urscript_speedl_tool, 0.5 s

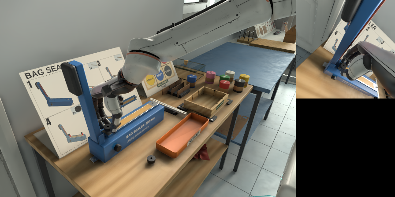R -124 419 566, -1 100 0, -77 -1 64, 20, tips 21 41 176, 34 85 178, 9 80 178, -14 57 94, -30 55 85. Camera 1222, 1 49 87, 100 -2 0

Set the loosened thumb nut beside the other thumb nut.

speedl(in_tool([0.000, -0.014, -0.034, 0.00, 0.00, 0.00]), a=5)
rq_move(249)
set_thumb([0.000, 0.008, -0.001])
set_index([-0.001, -0.005, -0.001])
set_middle([-0.001, -0.004, -0.002])
set_ring([0.000, 0.001, -0.013])
set_little([0.002, 0.003, -0.011])
